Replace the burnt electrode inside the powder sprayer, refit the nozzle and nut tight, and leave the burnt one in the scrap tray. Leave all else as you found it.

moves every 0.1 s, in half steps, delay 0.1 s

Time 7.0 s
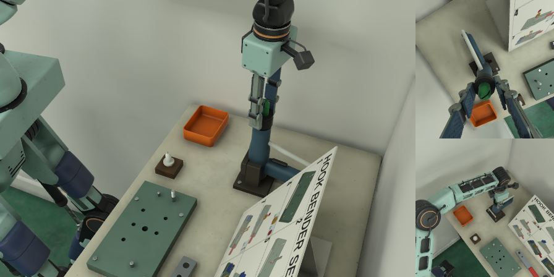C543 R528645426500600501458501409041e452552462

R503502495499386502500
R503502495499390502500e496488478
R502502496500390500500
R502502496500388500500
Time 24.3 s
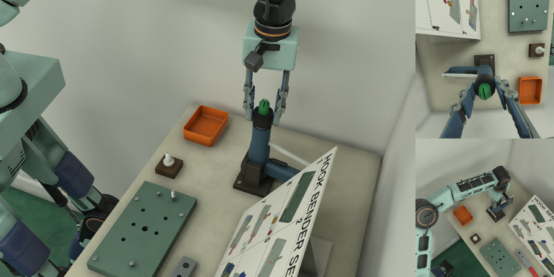C543 R529645426500600500400500501041e452554465

R499498497502390501500
R498498499500392500500
R498498499499390502500
R500498500501390503500e497490476
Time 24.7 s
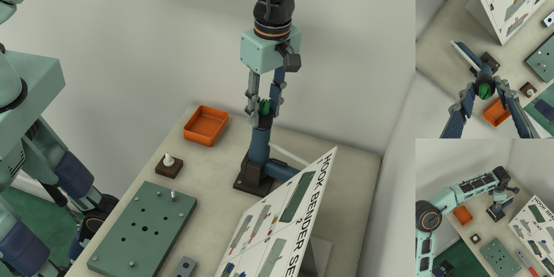C543 R529644426501600500431500427041e451550460

R500498500501390503500
R498498499499390502500
R498498499500388500500
R498498499499390502500
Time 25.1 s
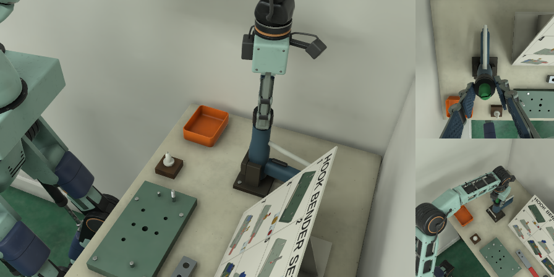C543 R529644426501600500507500400041e450547454

R498498499499390502500e498494478
R498498499499390502500
R498498499500390500500
R498498499502390501500
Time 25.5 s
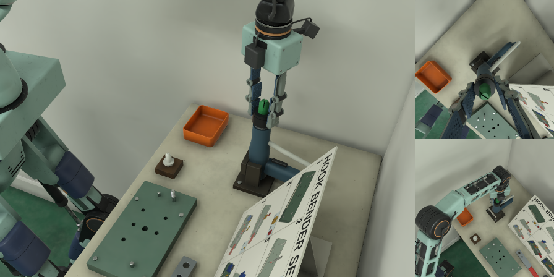C543 R529644426500600500578500437041e448546448

R500498500502390501500e498494478
R500498500502390501500
R500498500501390503500
R500498500501390503500
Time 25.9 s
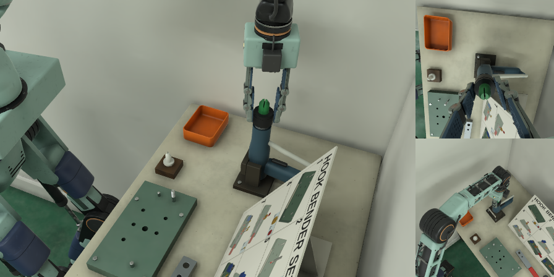C543 R529644426501600500599499515041e448544443

R500498500501392503500
R500498500501392503500
R500498500501396503500e500502479
R500496500501406503500
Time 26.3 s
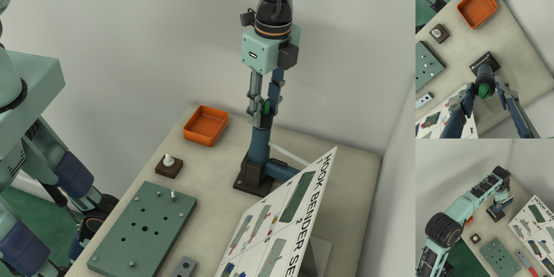C543 R529643426500600500559500581041e447543437

R500494500502430501500
R500492500500456500500
R500492500500480500500
hold
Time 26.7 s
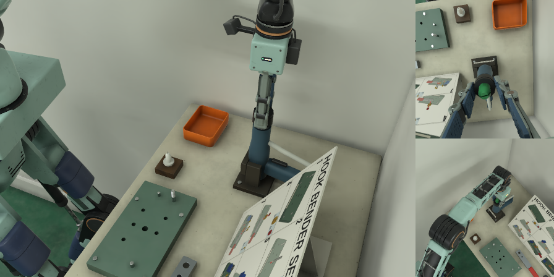C543 R529643426500600500526500597041e447544435

hold
R500492500500500500513
hold
hold
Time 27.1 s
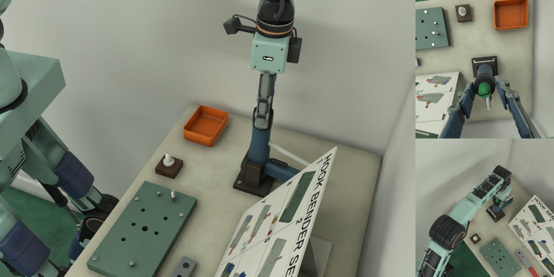C543 R529642426500600500525500597053e447543435

hold
R499502502500506500500
R497502501498538499500
R498504499498576499500
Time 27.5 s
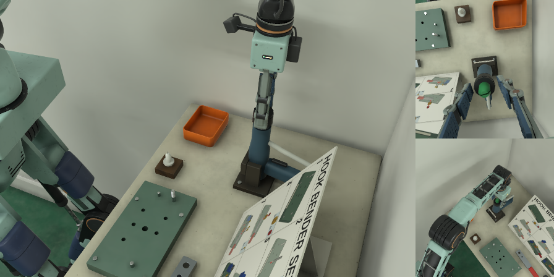C543 R529642426500600500537500593054e446543436

R500504500500596500500
R500504500500602500500
R500504500498602499500
R500504500498590499500
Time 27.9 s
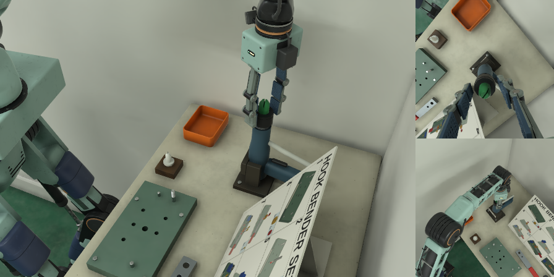C543 R529643426500600500590500544054e447544440

R500504500500556500500
hold
hold
hold
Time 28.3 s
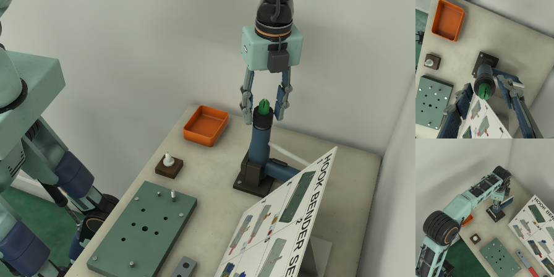C543 R529644426500600500598500521054e447544441

R500500500500500500476
hold
hold
hold
hold
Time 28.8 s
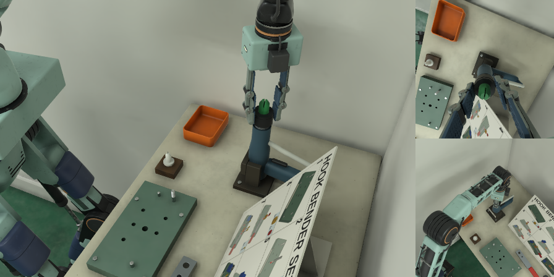C543 R529644426500600500598500521042e447544441

hold
R500498500500482500500
R500498500500450500500
R500498500500424500500
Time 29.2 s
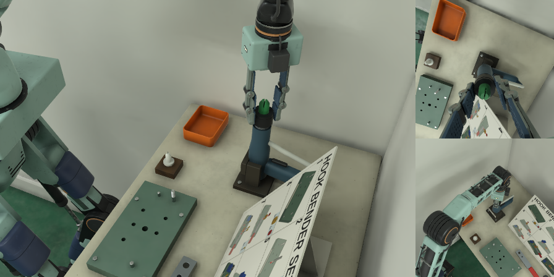C543 R529644426500600500595500531041e447544440

R500500500502410501500e500500484
R500500500502410501500
R500500500500414500500
R500496500500428500500
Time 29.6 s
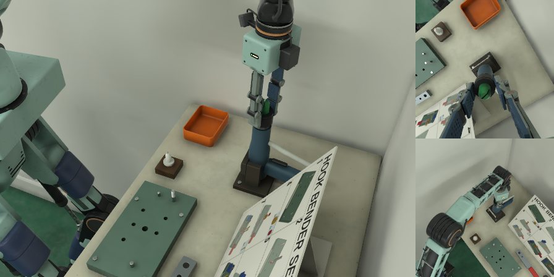C543 R529643426500600500557500582041e447544436

R500494500500450500500
R500494500500472500500
R499496502500488500500
R500498500
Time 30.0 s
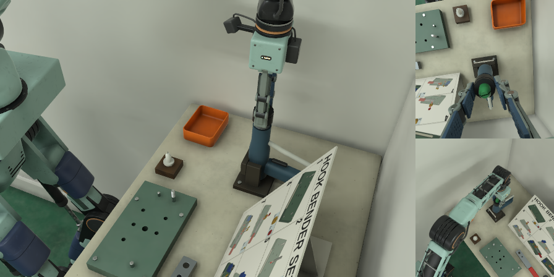C543 R529642426500600500528500596041e446543434

hold
hold
R500474500500526500500
R500448500500552500500
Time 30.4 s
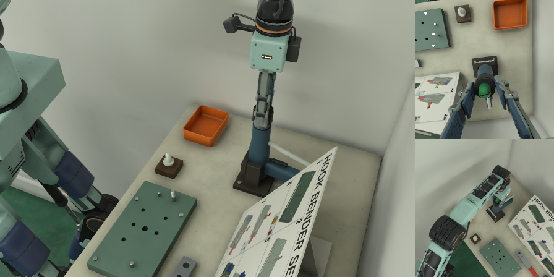C543 R529641426500600500534500594041e446543435

R499430502500568500500
R492430502500578500500
R469448506500586500500
R444472511500590500500
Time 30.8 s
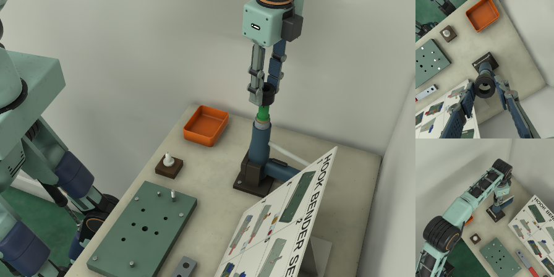C543 R526627426500600500579500561041e441538438

R434500513500594500500
R437524512499596502500
R442550510499598502500
R450570509499598502500
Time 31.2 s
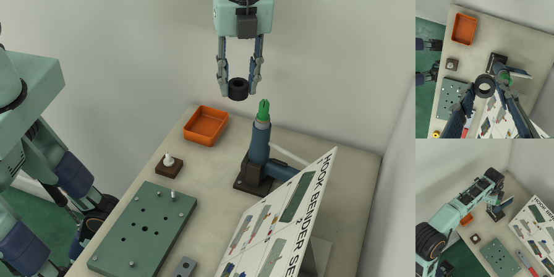C543 R513632429501600500600499493041e431531443

R457584509499596502500
R462592507500598500500
R467592507498596499500e518514530
R469592506498598499500e527520535
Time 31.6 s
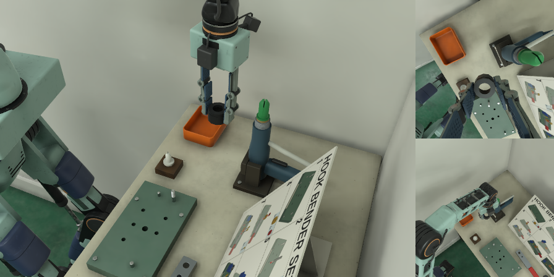C543 R504651430500600500571500429041e433533447

R477592506500598500500e535526532
R480594503500600500500
R490594502498600499500
R497592501498596499500
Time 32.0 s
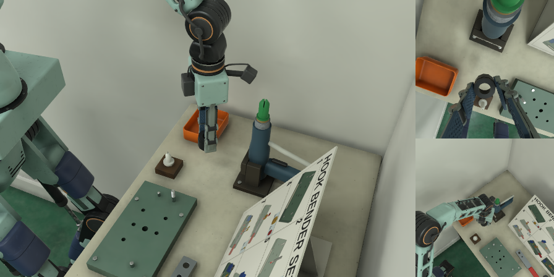C543 R500671431500600500504500400041e442540454

R500584500498586499500
R500574500501574498500
R500552500501544498500
R498534499
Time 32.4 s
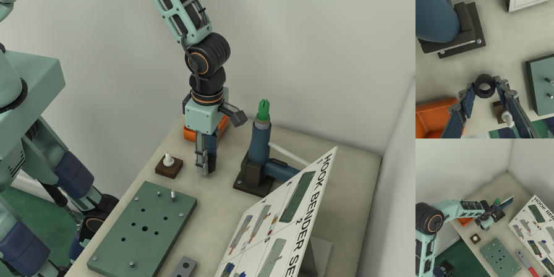C543 R500687431500600500453500411041e451550458

R500516500500502500500
hold
hold
R500504500500500500515
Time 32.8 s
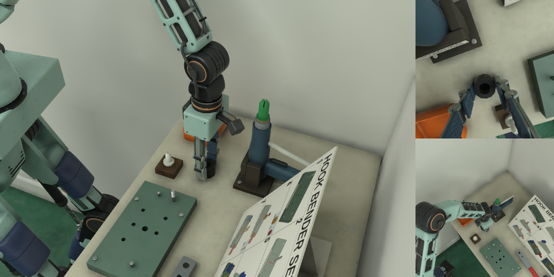C543 R500689431500600500452500412041e452550458

hold
hold
hold
R502486501
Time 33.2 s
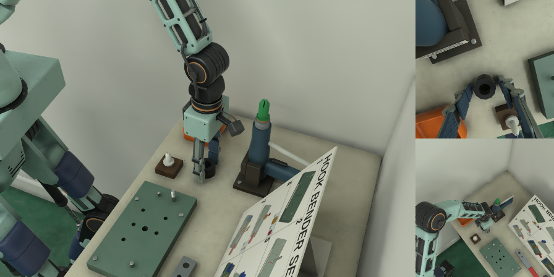C543 R500689431500600500452500412056e452551458

R502466501e482484513
R500442500
R499422502
R507406499
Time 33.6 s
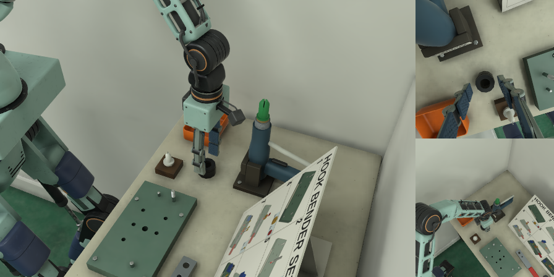C543 R500678431500600500452500412056e445545459

R518402496
R528404494
R536404492
R539406491
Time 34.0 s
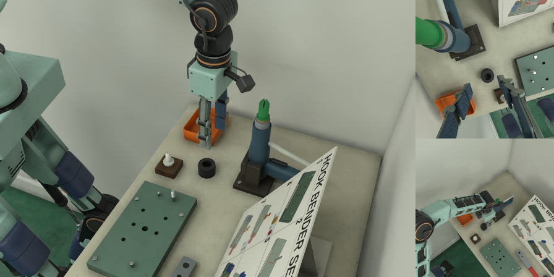C543 R505657430500600500452500412056e438538459

R541404490e490492497
R543406491e498498499
R545408492
R556420489
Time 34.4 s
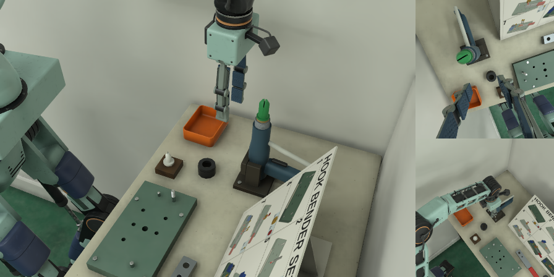C543 R514636429500600500452500412056e437537458

R572438484
R569478485
R550524491
R528550494
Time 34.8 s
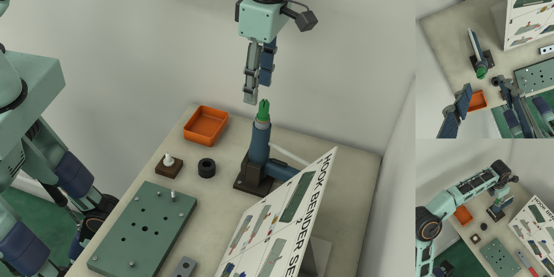C543 R527630426499600500452500412056e446544455

R512554499
R503538499
R500518500
hold
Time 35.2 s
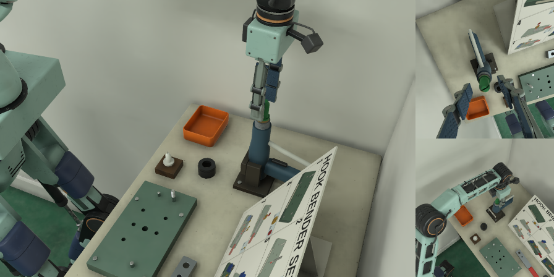C543 R529638425500600500452500412056e449547455

hold
hold
R500500500500500500460
R500500500500500500460
R500500500500500500460
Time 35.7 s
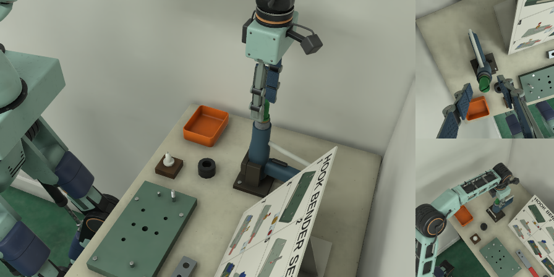C543 R529638426500600500452500412047e449547455

R500500500500500500464
hold
hold
hold
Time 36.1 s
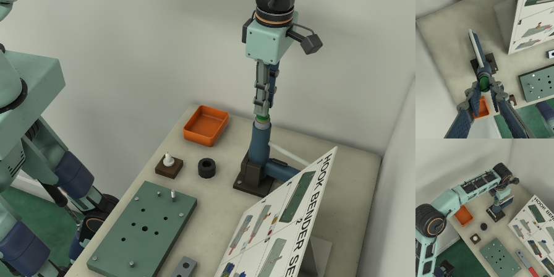C543 R529638426500600500452500412019e449547455

hold
R500486500500500500492
R500462500
R498444508
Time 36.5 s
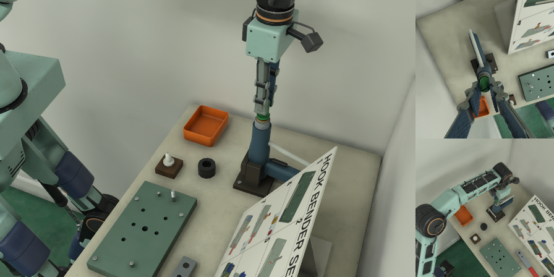C543 R528635426500600500452500412019e448546454

R497440523
R493466548e482490525
R488512573
R489552585
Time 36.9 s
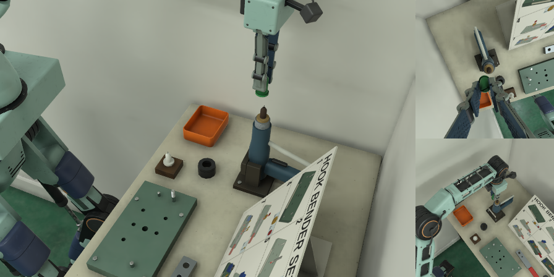C543 R527628435500600500452500412019e444543459

R487576579
R488588569
R490592562
R490594553
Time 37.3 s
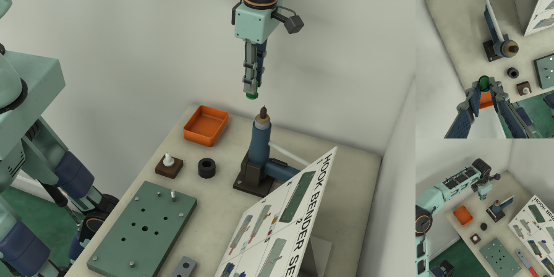C543 R524646451500600500452500412019e444546467

R492602541
R497608528e526540527
R501610512
R499602502
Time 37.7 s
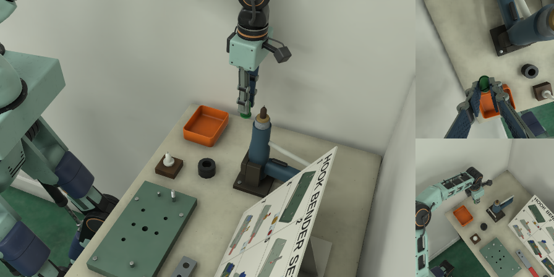C543 R523669458499600500452500412019e450554472

R498588499
R500566500499500497500
R500546500
R500526500
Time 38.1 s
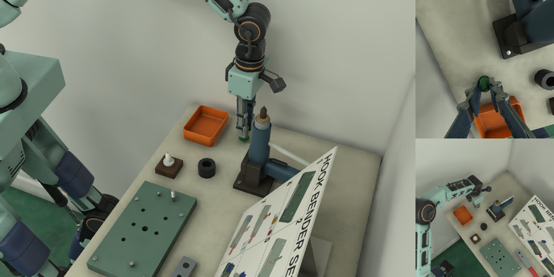C543 R523685458500600500452500412019e455562473

hold
hold
R500504500499500502519
hold
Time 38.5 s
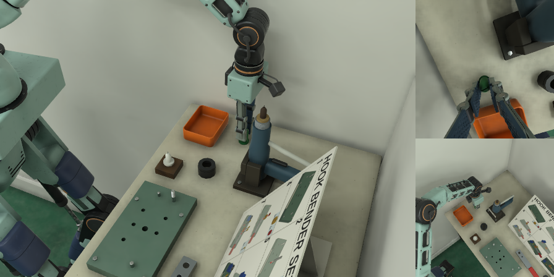C543 R523686458500600500452500412021e455562473

hold
hold
R500494500
R500476500
